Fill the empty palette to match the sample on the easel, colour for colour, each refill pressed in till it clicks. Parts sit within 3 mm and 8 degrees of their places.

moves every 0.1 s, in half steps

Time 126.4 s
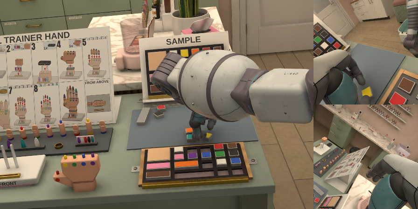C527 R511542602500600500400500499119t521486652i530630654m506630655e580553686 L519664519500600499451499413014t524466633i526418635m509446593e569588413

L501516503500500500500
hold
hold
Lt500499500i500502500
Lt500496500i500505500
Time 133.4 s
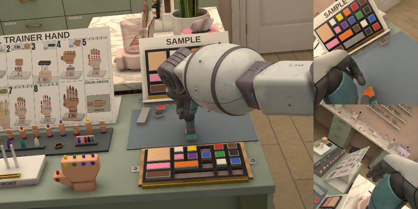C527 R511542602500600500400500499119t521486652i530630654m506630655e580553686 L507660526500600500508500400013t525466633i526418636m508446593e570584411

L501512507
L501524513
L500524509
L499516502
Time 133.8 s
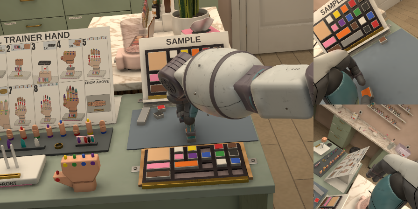C527 R511542602500600500400500499119t521486652i530630654m506630655e580553686 L507664528500600500508500400013t525466633i526418636m508446593e569586413

hold
hold
Lt499499500i500502499
Lt500496500i501506499
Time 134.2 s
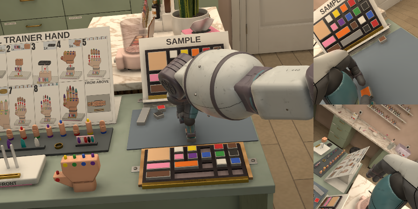C527 R511542602500600500400500499119t521486652i530630654m506630655e580553686 L508665528500600500508500400012t524465633i526419635m508446593e569586413

Li501505500
Li501505500
Lt500498500i501505500
Lt500501500i500501499m500500499
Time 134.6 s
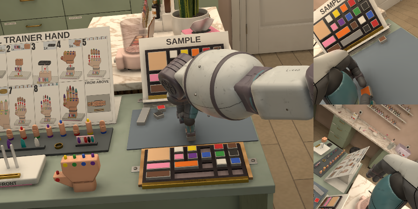C527 R511542602500600500400500499119t521486652i530630654m506630655e580553686 L507665528500600500508500400007t524463633i527424636m508446593e569586413

Lt500500499i500502498m500500496
L500494500
L501484498t500497499i500503499m500500496
L503472488m500500496
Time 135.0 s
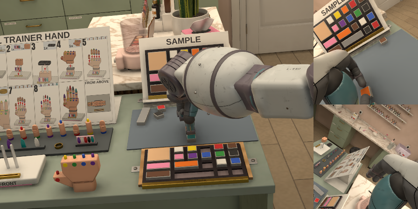C527 R511542602500600500400500499119t521486652i530630654m506630655e580553686 L508663528500600500508500400008t524463633i526424635m508446588e570586412

L509468474m500500496e514478478
L518474449500502500500m500500496e530478461
L524488425500504500500e547488448
L529500414500504500500e557496444
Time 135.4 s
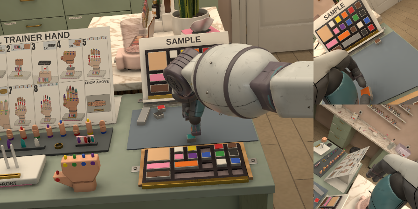C527 R511542602500600500400500499119t521486652i530630654m506630655e580553686 L512658515499600500506500400008t524463633i526424635m508446584e576582404

L528508416500504500500e554500452
L520520439499504497500
L512528464
L505518485
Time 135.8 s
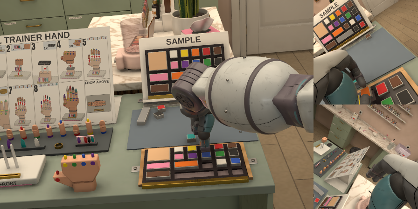C527 R511542602500600500400500499119t521486652i530630654m506630655e580553686 L516662503500600500504500400008t524463633i526424635m508446584e585583396

hold
hold
hold
hold
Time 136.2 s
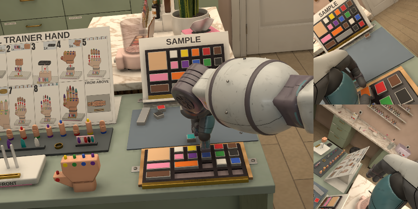C527 R511542602500600500400500499119t521486652i530630654m506630655e580553686 L516662503500600500504500400008t524463633i526424635m508446584e586583396

hold
hold
hold
L501500498
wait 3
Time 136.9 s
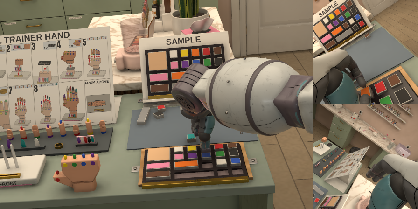C527 R511542602500600500400500499119t521486652i530630654m506630655e580553686 L516662503500600500504500400008t524463633i526424635m508446584e586583396

L500506500
L500512500500498500500
Lt500499500i500501500
L500502500t500501500i500499500
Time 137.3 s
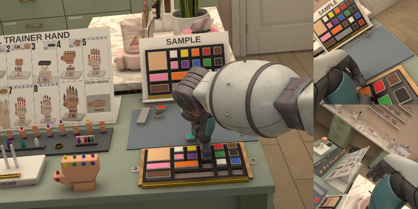C527 R511542602500600500400500499119t521486652i530630654m506630655e580553686 L516664503500600500505500400008t524463633i526424635m508446584e586584396

hold
Lt500502500i500498500
Lt500504500i499495500m500500504
Lt500502500i499495500m500500506
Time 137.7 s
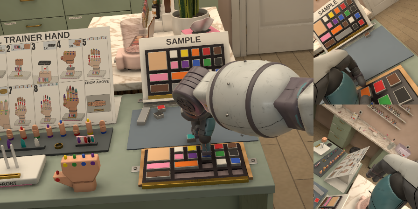C527 R511542602500600500400500499119t521486652i530630654m506630655e580553686 L516664503500600500505500400013t524466633i526421635m508446586e586584396

Lm500500507
Lt500499500m500500505
L499492502506500501500m500500503
L499484506513500501500m500500502
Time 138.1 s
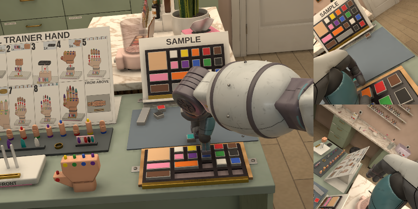C527 R511542602500600500400500499119t521486652i530630654m506630655e580553686 L516663503500600503505503400013t524466633i526418635m508446592e586584395

L501488518517500501500
L501500527520500500500
L500522520515500500500e503522503
L499536508
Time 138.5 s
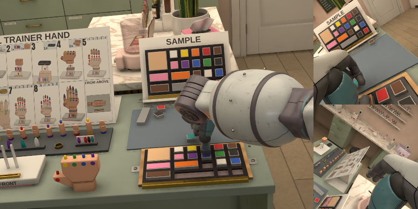C527 R511542602500600500400500499119t521486652i530630654m506630655e580553686 L516664508500599514505514401013t524465632i526418635m508446593e588588395

L499528502
hold
Lt500502503
Lt500502504
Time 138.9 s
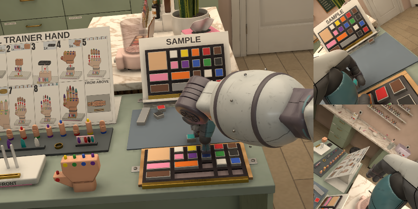C527 R512542602500600500400500499119t521486652i530630654m506630655e580553686 L516664508499599513505513401011t524464630i526418635m508446593e588588395

L501518503t500503504
L501500503
L498482504503502499500t500504505
L494476508500508500500t500503504
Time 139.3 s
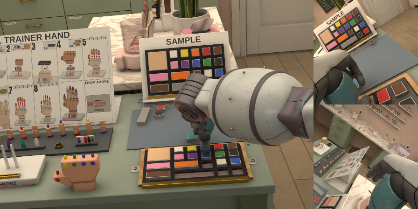C527 R511543602501600500400501499119t521486652i530630654m506630655e580553686 L516662508500599513504513401014t524467635i526418635m508446593e588588395

L489478515500516500500t500500501
L481490529498526499500t500499498
L470496544496532500500t500498498e435504559
L462496558496536500500e424502574
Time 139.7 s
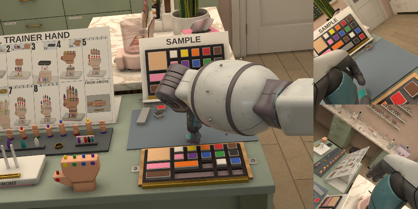C527 R511542602500600500400500499119t521486652i530630654m506630655e580553686 L511659515502599511484511402014t524466634i526418635m508446593e579588403

L459498563496536500500e422504584
L459500565495534502500e424504589
L459498565495534502500e428502595
L459498563495536502500e432500601
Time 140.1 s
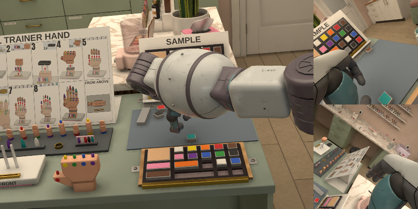C527 R511542602500600500400500499119t521486652i530630654m506630655e580553686 L502659529504600508458509410013t524466634i526418635m508446593e563590422

L459500563494536504500
L459500565494534504500
L458500567494534504500
L459500565494534504500e453490617
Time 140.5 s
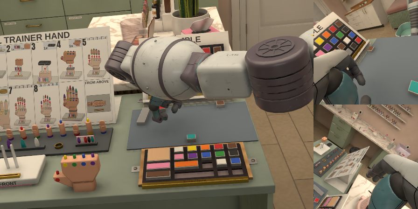C527 R511542602501600500400501499119t521486652i530630654m506630655e580553686 L493659543503600504435505424013t524466634i526418635m508446593e550590445

L459502563496534505500e459486619
L463502556496536505500
L468506547496534505500
L476508535496528505500
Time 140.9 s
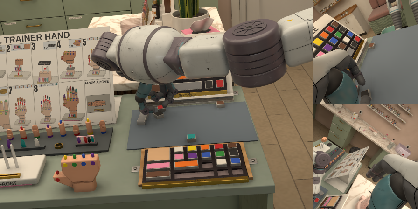C527 R511542602501600500400501499119t521486652i530630654m506630655e580553686 L486660554502600502418503443013t524466634i526418635m508446593e543588471

L487508520496520505500
L494506508497512503500
hold
L499500497499500502500
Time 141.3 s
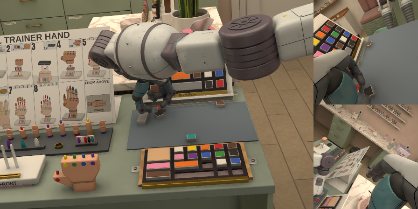C527 R511542602500600500400500499119t521486652i530630654m506630655e580553686 L484661556501600500414501449013t524466634i526418635m508446593e542588479

hold
hold
L507512503
L515524506
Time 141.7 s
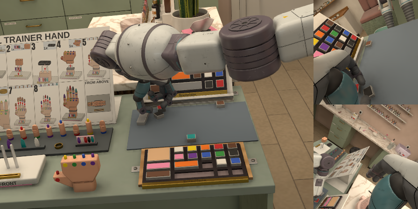C527 R511542602500600500400500499119t521486652i530630654m506630655e580553686 L485663557500600500414500449013t524466634i526418635m508446593e542588479

L511524505
L502514501
L500508500
hold
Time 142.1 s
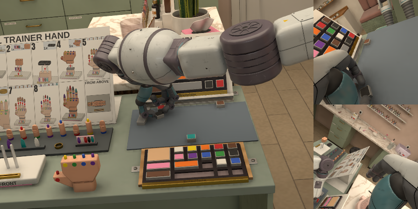C527 R511542602500600500400500499119t521486652i530630654m506630655e580553686 L486666557500600500414500449013t524466634i526418635m508446593e543591478

hold
Lt500499500i500502500
Lt500496500i500505500
Li501505500
Lt500496500i501505500
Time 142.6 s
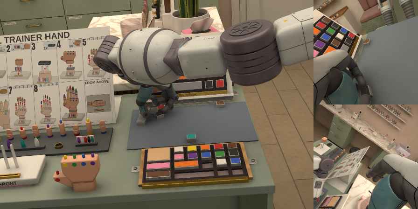C527 R511542602500600500400500499119t521486652i530630654m506630655e580553686 L486666557500600500414500449008t524463634i526422635m508446593e543591478

Li501505500
Lt500503500i500501500
Lt500500498i500502498m500500499
Li500502498m500500496
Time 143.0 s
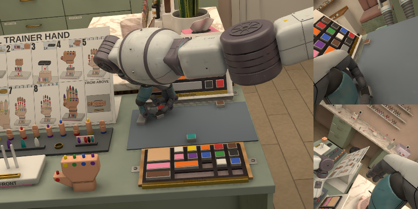C527 R511542602500600500400500499119t521486652i530630654m506630655e580553686 L486666557500600500414500449008t524464633i527424635m508446592e543591478

L500498500t500497499i500503499
L500492500m500500496e496488498
L501484498m500500496
L504470491500494500500m500500496
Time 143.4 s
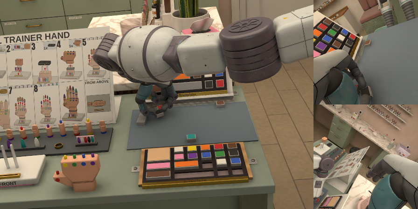C527 R511542602500600500400500499119t521486652i530630654m506630655e580553686 L486663557500600500414500449008t524464634i526424635m508446587e542589478

L510462478500486500500m500500496
L519470456500478500500
L531482435500470500500e521494387
L538492418501468498500e533496370
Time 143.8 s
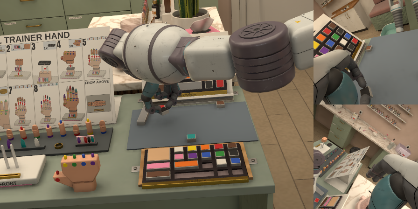C527 R511542602500600500400500499119t521486652i530630654m506630655e580553686 L491657546499600499425498434008t524464634i526425635m509446584e545586460

L542494409503468499500e543496366
L545500406503468499500e550500371
L545498406501468498500e558498377
L545502406502468496500e564500384
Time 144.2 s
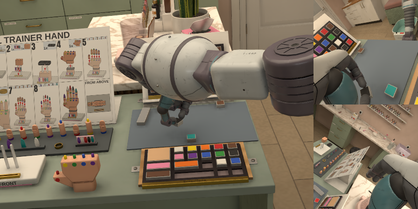C527 R511543602500600500400500499119t521486652i530630654m506630655e580553686 L501657526499600499443499418008t524464634i526425635m509446583e556585432

L543500407503470499500e570496389
L543500405501470498500e573492397
L545500406501468498500e580492402
L544502408501468498500e585492406
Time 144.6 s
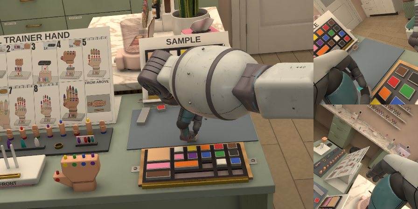C527 R511542602500600500400500499119t521486652i530630654m506630655e580553686 L510657506500600499464499407008t524464634i526425635m509446583e572584409

L543502407501470498500e589490412
L543504407501470498500e590490419
L541504411502468501500e594486425
L540510419501468498500
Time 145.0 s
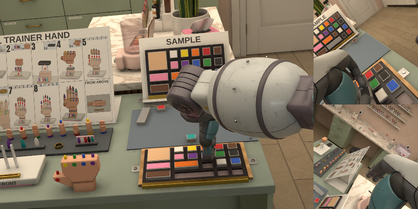C527 R511542602500600500400500499119t521486652i530630654m506630655e580553686 L520658486500600500487500401008t524464634i526425635m509446583e591581391

L533512429501470498500
L523522451500476500500
L513528471500482500500
L506520487
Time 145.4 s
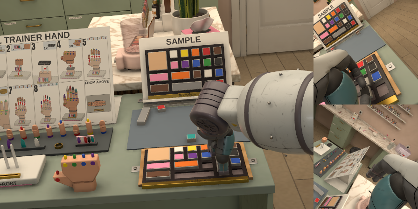C527 R511542602500600500400500499119t521486652i530630654m506630655e580553686 L524663477500600500504500400008t524464634i526425635m509446583e605581383

L500508496500498500500
hold
hold
L502500501
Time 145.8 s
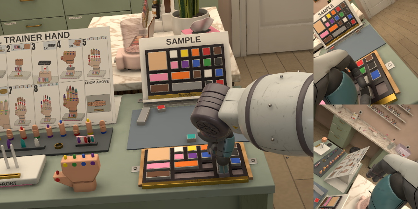C527 R511542602500600500400500499119t521486652i530630654m506630655e580553686 L524663476500600500504500400008t524464634i526425635m509446583e605581383

L502504501
L502506501
L500508500
Lt500499500i500501500
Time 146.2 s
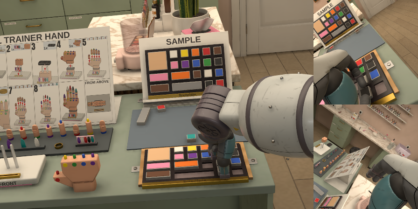C527 R511542602500600500400500499119t521486652i530630654m506630655e580553686 L524664477500600500504500400008t524464634i527425635m509446583e605581383

Lt500501500i500499500
hold
Lt500501500i500498500
Lt500502500
Lt500504500i499496500
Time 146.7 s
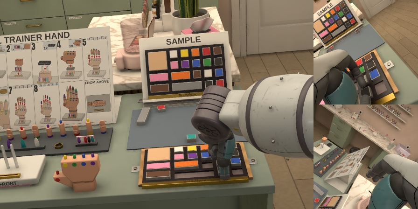C527 R511542602500600500400500499119t521486652i530630654m506630655e580553686 L524664476500600500504500400009t524465634i527424635m509446583e605581383

Li499495500
Lt500501500i499495500
Li499496500
hold
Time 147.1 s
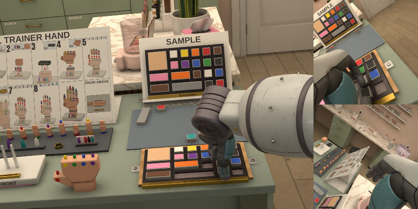C527 R511542602500600500400500499119t521486652i530630654m506630655e580553686 L524664477500600500504500400014t524467634i526419635m509446583e605581383

L501494503506500501500
L499486506513500501500i500499501
L499488517517498501500m500500504
L500498526520498500500t500499500i500501500m500500506e502508501
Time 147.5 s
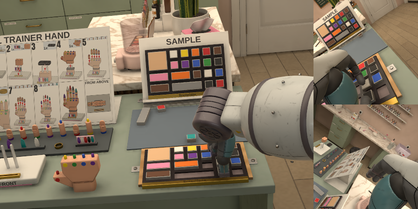C527 R511542602500600500400500499119t521486652i530630654m506630655e580553686 L524662479499600508504508400015t524467634i526417635m508446584e607582382

L500520520513500499500m500500507
L499534506m500500505
L500528500m500500503
L501524503t500501502
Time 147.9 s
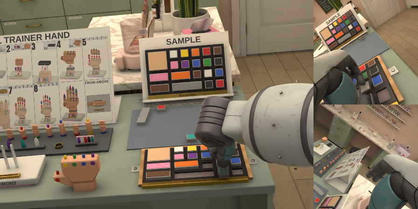C527 R512542602500600500400500499119t521486652i530630654m506630655e580553686 L524664481499599513504513401012t523464631i526418635m508446592e606584383

hold
Lt501502503
L500518504t501502504
L500500504t501503504
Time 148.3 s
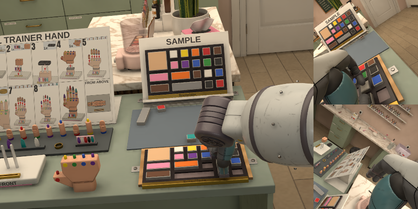C527 R511542602500600500400500499119t521486652i530630654m506630655e580553686 L524664481499599512504512401011t524464630i526418635m508446592e606584383

L500482504t501503505
L502476512503492499500t501503505
L503476519500482500500t500500501
L507486534498472499500t500499499m500500501
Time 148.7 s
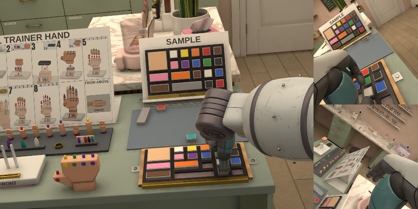C527 R511542602501600500400501499119t521486652i530630654m506630655e580553686 L524660484499599512510512401015t524467636i526418635m508446592e607583382

L509492550497466501500t500498498e498482499
L511498566497464501500t500499498
L511498575498464499500
L512500577498464499500
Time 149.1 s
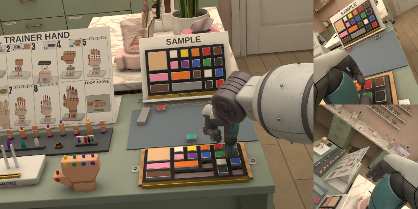C527 R511542602500600500400500499119t521486652i530630654m506630655e580553686 L526659496497599510536510407013t524466633i526418635m508446593e605580383

L512498577497466501500e470522520
L512498577497466501500e467538525
L512500577498464499500
L509498578498462499500
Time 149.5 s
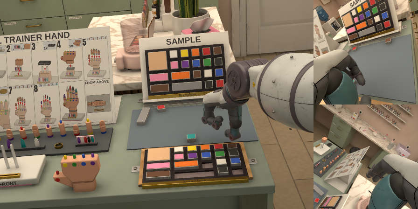C527 R511542602500600500400500499119t521486652i530630654m506630655e580553686 L529659513496600507559508420013t524466633i526418635m508446593e597586388

L509502578497462501500
L509502578496464500500
L509500578496464500500e436550566
L509498578497462501500e432548575
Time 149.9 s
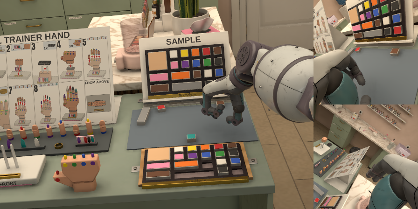C527 R511542602500600500400500499119t521486652i530630654m506630655e580553686 L531659530496600504579506439013t524466633i526418635m508446593e585597400

L509498578498462499500
L511502579496464498500
L509500580496464498500
L509502578496462498500e438544613
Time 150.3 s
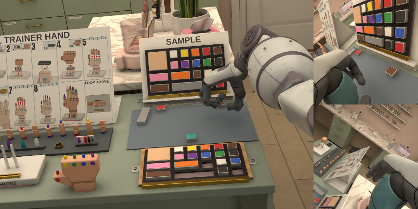C527 R511542602500600500400500499119t521486652i530630654m506630655e580553686 L533659546497600503593503463013t524466633i526418635m508446593e571608420

L509502578496462498500e441536616
L510502572496464498500e444520613
L508504562496464498500e454518604
L505504544497470501500e470520583
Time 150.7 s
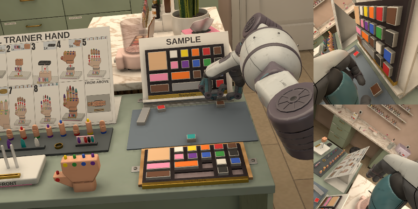C527 R511542602501600500400501499119t521486652i530630654m506630655e580553686 L535660562499600501599501490013t524466633i526418635m508446593e560614443

L503508528498476499500e485522559
L502508512498486499500
hold
L502502501
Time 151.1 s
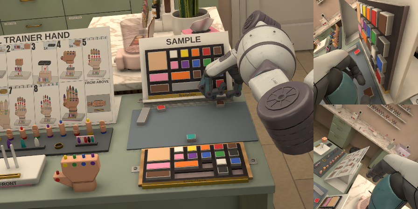C527 R511542602500600500400500499119t521486652i530630654m506630655e580553686 L535661565499600501600501502013t524466633i526418635m508446593e558617450

hold
hold
hold
L494512499
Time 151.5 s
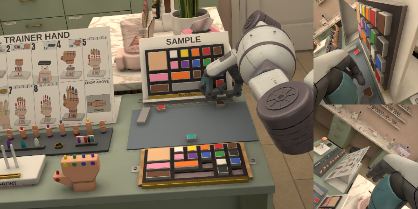C527 R511542602500600500400500499119t521486652i530630654m506630655e580553686 L535661565499600500600501501013t524466633i526418635m508446593e558617451

L487522499
L492522499
L496514500
hold
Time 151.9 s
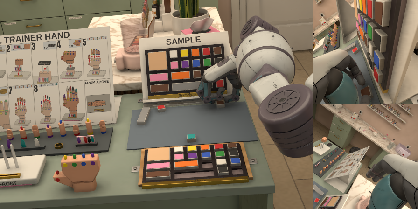C527 R511542602500600500400500499119t521486652i530630654m506630655e580553686 L533665565499600500600501501013t524466633i526418635m508446593e559619450

L500502500
Lt500499500i500502500
Lt500496500i501505500
hold
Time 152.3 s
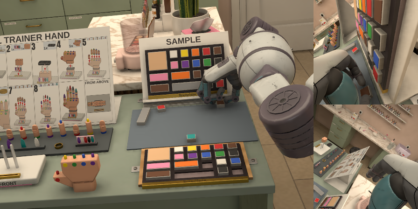C527 R511542602500600500400500499119t521486652i530630654m506630655e580553686 L533665565499600500600501501010t524464633i526421635m508446593e559619450

Lt500496500i501505500
Li500505500
Lt500503500i499500500
Lt500501499i500502499m500500498
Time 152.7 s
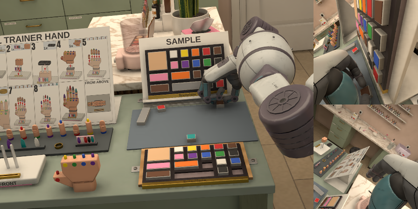C527 R511542602500600500400500499119t521486652i530630654m506630655e580553686 L533665565499600500600501501008t524463633i526424636m508446593e559619450

Lt500499498m500500496
Lt500497499i501503499
L500492500m500500496
L500484500m500500496
